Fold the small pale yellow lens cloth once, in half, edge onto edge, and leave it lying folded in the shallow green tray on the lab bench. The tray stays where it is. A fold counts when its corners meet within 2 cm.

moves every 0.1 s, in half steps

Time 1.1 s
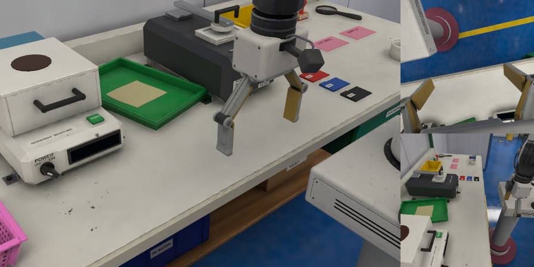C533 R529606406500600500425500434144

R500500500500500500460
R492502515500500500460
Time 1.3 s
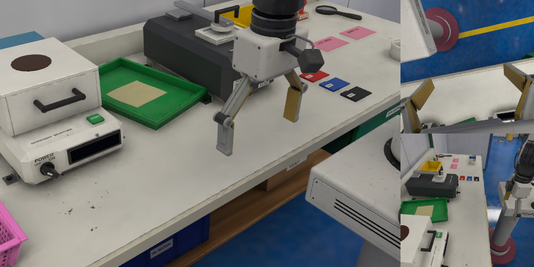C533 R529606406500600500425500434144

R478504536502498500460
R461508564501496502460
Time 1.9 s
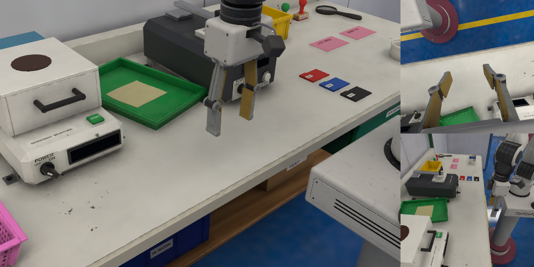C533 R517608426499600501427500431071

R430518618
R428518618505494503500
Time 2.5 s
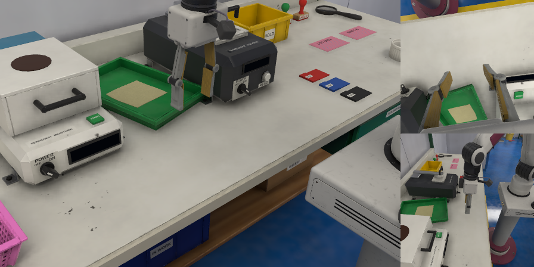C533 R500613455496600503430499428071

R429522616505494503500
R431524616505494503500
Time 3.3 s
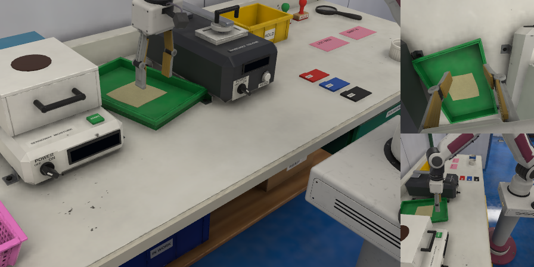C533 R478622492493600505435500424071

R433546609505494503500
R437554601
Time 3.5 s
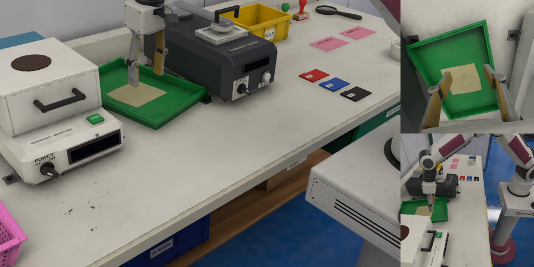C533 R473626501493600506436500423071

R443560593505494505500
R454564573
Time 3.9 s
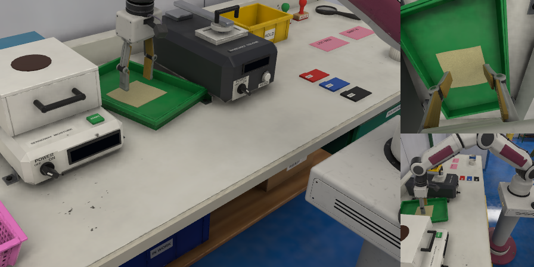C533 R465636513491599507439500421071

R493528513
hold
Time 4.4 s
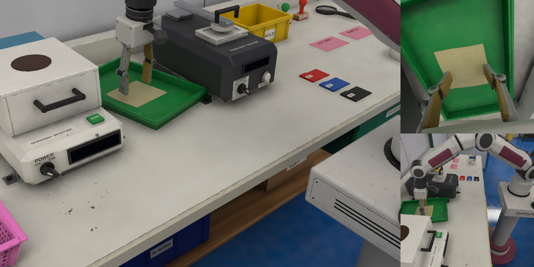C533 R465638514490599508439500421071

R500502500
R499506504
R499510506498498500500
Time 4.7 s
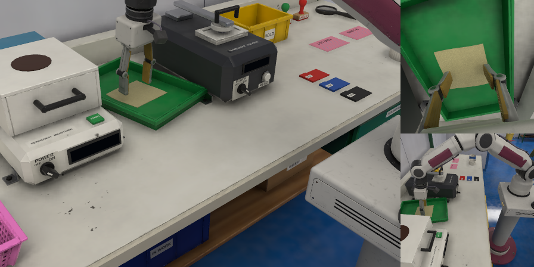C533 R465639514490599508439500421071

R500512508
R500514508499498498500
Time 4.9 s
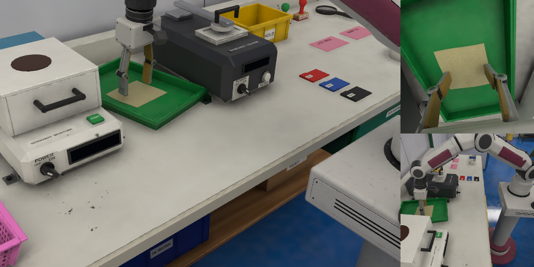C533 R465640515490599507440500420074

R500514508
R500514508
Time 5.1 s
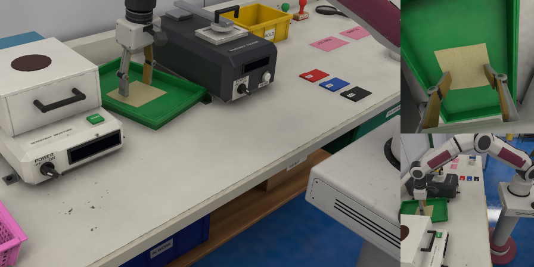C533 R465641515491599507440500420074

R501514504
R501514502
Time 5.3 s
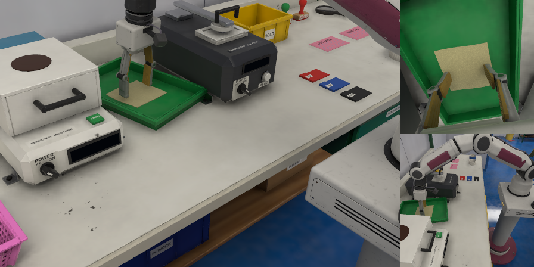C533 R465642516491599507440500420074

R500516500498500500500
R498514501
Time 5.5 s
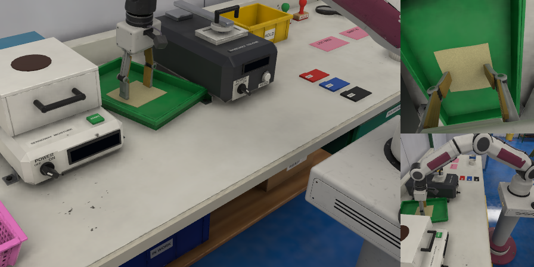C533 R465643516491599507440500420074

R498514501
R500516500
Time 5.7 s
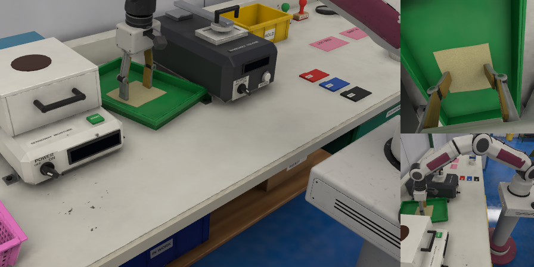C533 R465644516491599506440500420074

R500500500
hold
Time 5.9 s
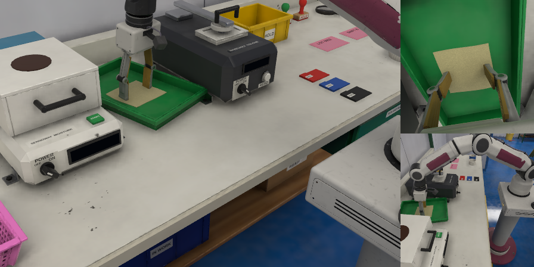C533 R465644516491599506440499420074

hold
hold
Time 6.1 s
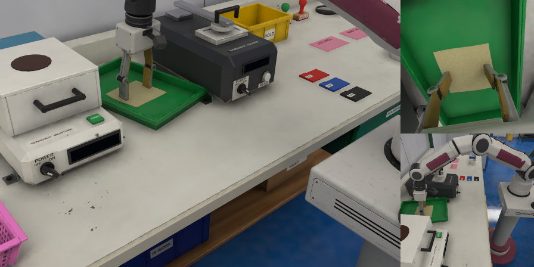C533 R465644516491599506440500420074

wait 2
R502504499500500500493
R502506499500500500490
hold
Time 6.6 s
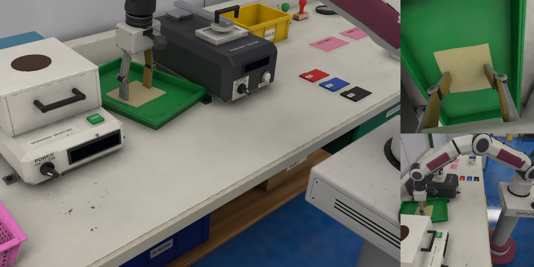C533 R465644516491599506440499420074

R500506500500500498490
R502506500500502498493
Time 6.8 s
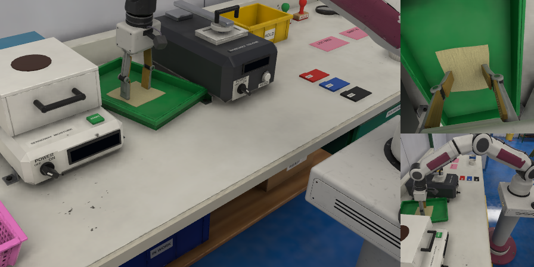C533 R465643516491599506440499420064

R502506500500502498490
hold
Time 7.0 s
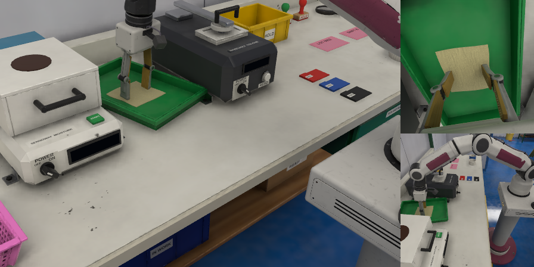C533 R465643516491599506440499420064

R500506500502502500490
hold
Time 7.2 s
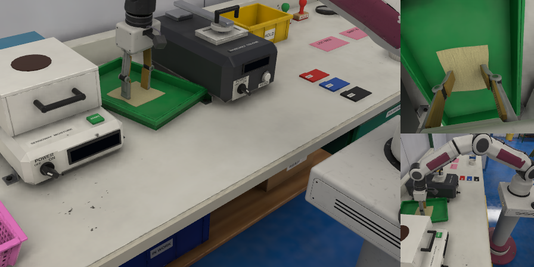C533 R465643516491599506439499421055

R502506500500500500490
R502506500500500498490
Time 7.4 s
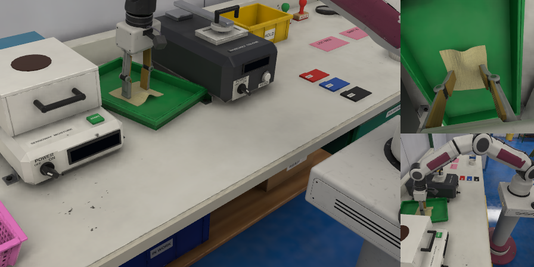C533 R465643516491599506439499421055

R502506500500502498490
hold
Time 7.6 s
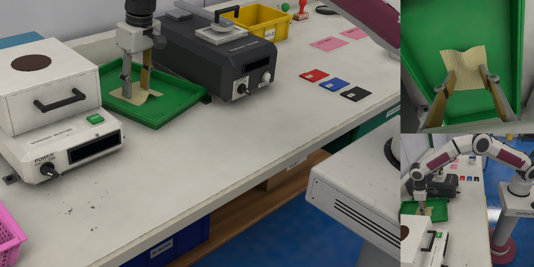C533 R465643516491599506439499421053

R500506498500502500490
hold
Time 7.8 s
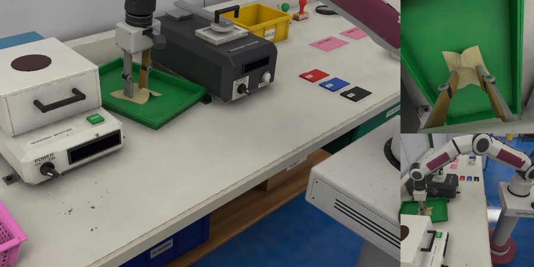C533 R465643516491599506438499421036

hold
R502506500
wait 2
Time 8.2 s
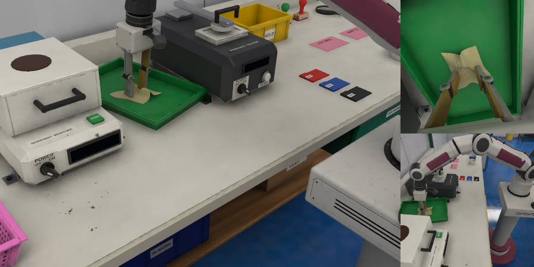C533 R465643516491599506438499421036

R500500500
hold
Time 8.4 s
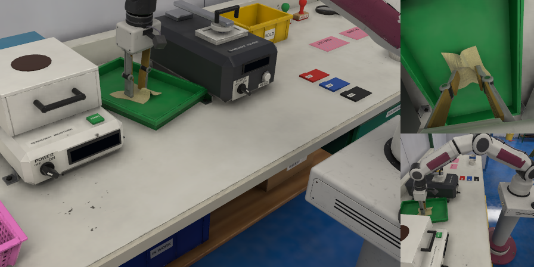C533 R465643516491599506438499421036

hold
hold
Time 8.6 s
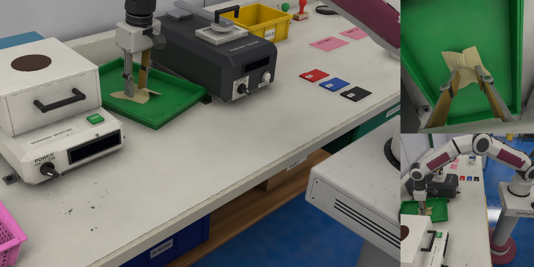C533 R465643516491599506438499421036

R500504500500500500509
R502508499502500499519
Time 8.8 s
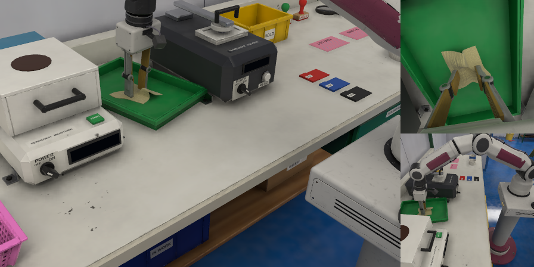C533 R465643516491599506438499421036

hold
R505508495500500498529
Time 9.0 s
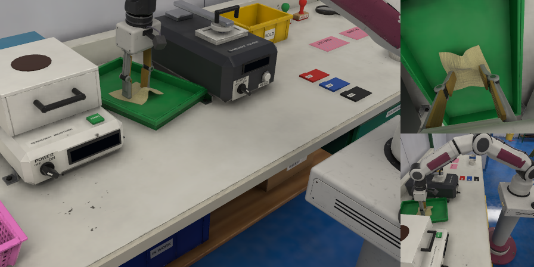C533 R465643516491599507438500421064

R508508494
R510508492499500496508
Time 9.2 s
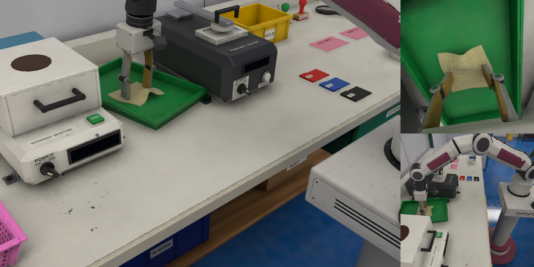C533 R466644516492599506438500421070

R515508491499500496500
R515508489499500496500
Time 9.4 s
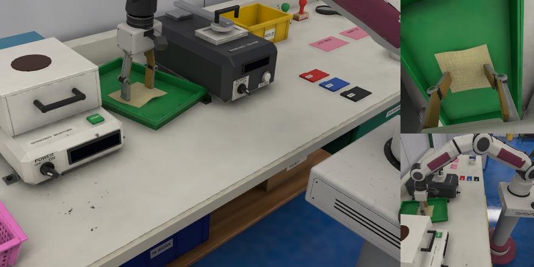C533 R466644515492600506438500421074

R519508488499500496500
R519508488499500496500
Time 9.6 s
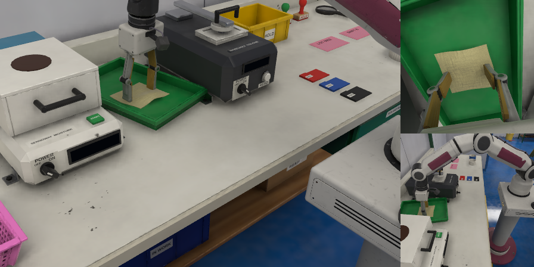C533 R468644514493600505438500422074

R517508490499500496500
R515508491499500496500
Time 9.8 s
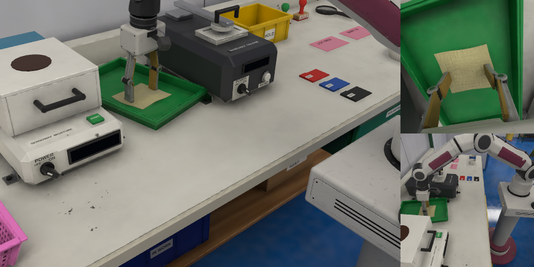C533 R469644513494600505438500422074

R512506493499500496500
hold
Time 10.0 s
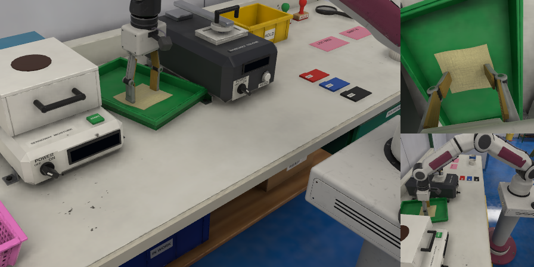C533 R470644513494600504438500422074

hold
hold
hold
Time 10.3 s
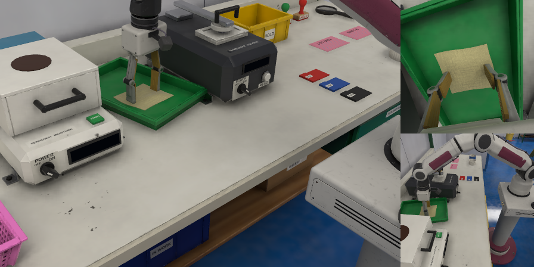C533 R470644513495600504438500422074

R505506497
R510506494499500498500
R517506490499500496500
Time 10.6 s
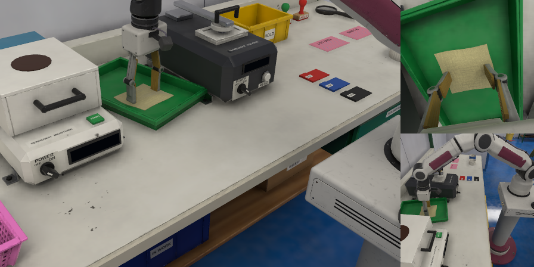C533 R470644512495600504438500422074

R522506487497500495500
R527506484498498493500
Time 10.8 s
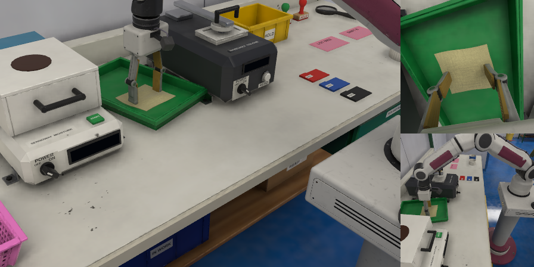C533 R472644511496600503438500422074

R528506480498498493500
R530506481498498493500
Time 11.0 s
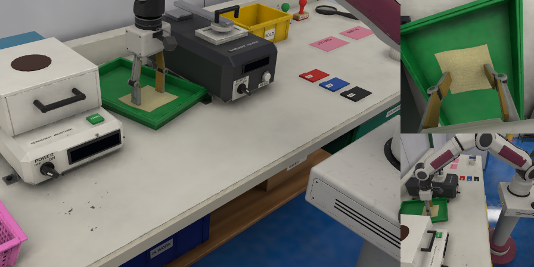C533 R473644511497600502438500422074

R528506480498498493500
R524506486497498495500
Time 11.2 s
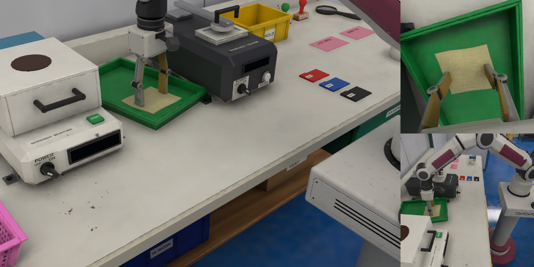C533 R476644509499600501438500421074

R518506488497498495500
R512502493
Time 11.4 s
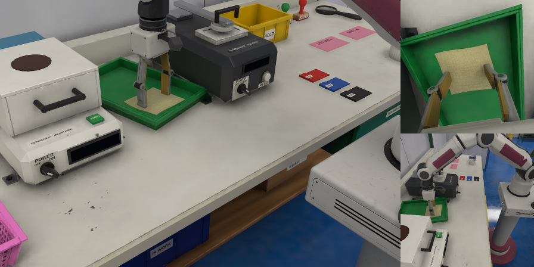C533 R478644508499600500439500421074

R507496496
R505490497
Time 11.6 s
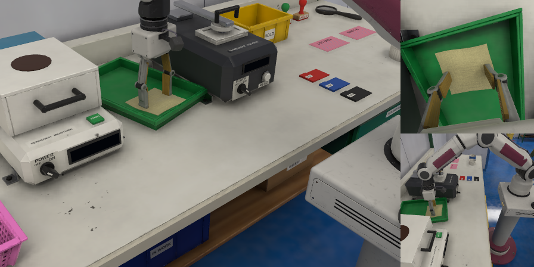C533 R478644507500600500439500421074

R502486499502498500500
hold
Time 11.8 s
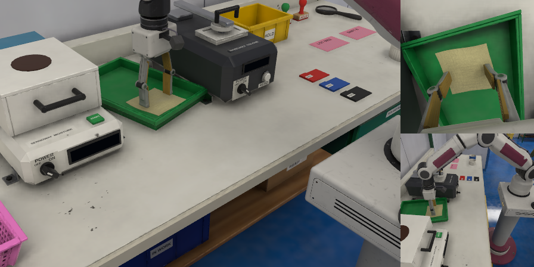C533 R479643507500600500439500421074

R500492500
hold
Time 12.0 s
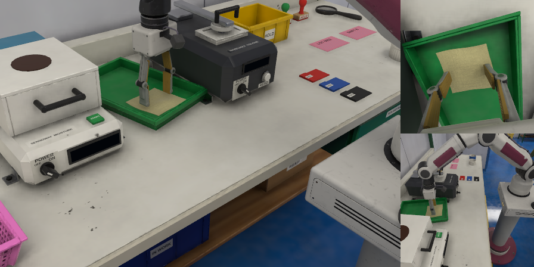C533 R479642507500600501440501420074

R500498500
hold
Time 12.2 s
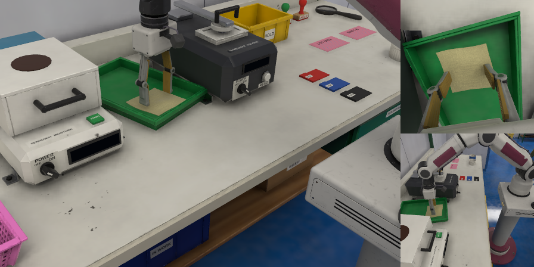C533 R479642507500600501440501420074

hold
R498502500500498500500
R496504501500494502500
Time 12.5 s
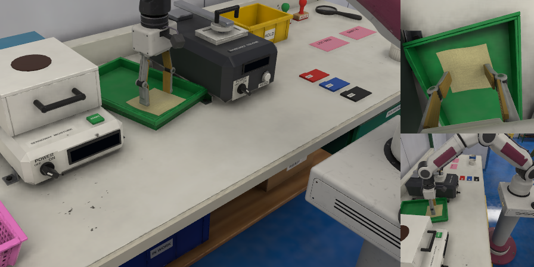C533 R479642507500600501440501420074

R493508502498492501500
R495510503
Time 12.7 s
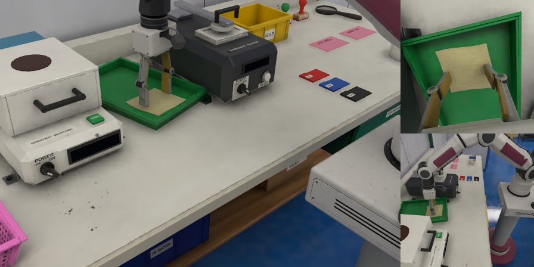C533 R478642507499600501442500419074

R498512501
R500512500
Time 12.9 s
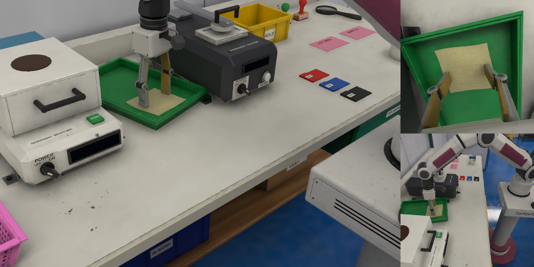C533 R478643507499600500443499418074

R498514500500500498500
R498514500
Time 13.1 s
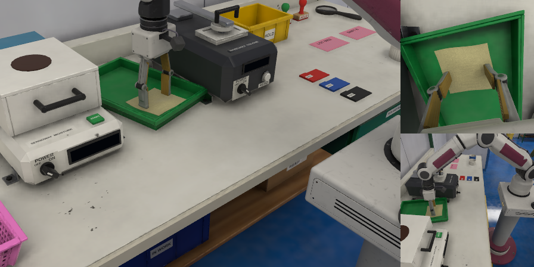C533 R478644507500600500443500418074

R500500500500500500500
hold
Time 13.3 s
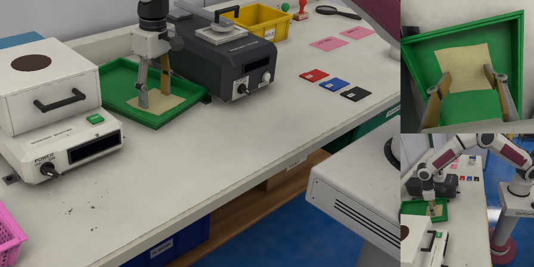C533 R478644507500600500443500418074

hold
hold
hold
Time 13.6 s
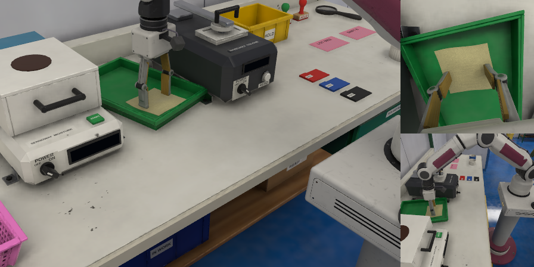C533 R478644507500600500443500418074

hold
R500504500500500500493
R500506500500500500490
hold
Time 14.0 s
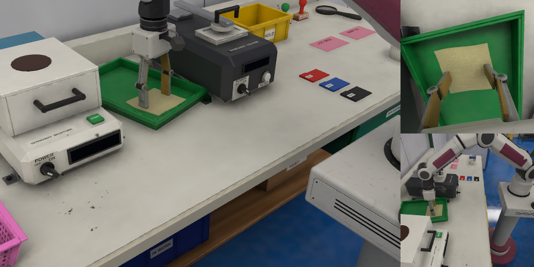C533 R478644507500600500443500418074

R500506500500502500500
R500506498500502500490
